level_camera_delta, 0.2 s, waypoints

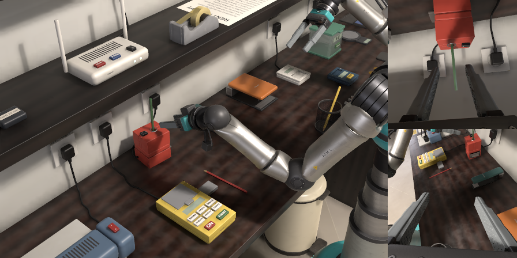R 325 779 1487, -63 59 -50, -43 28 86, 80. L -89 900 1247, -59 50 64, -74 -1 -68, 45. Camera 1090, -1 60 80, 100 2 0

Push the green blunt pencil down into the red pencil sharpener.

R500500500 L514495485
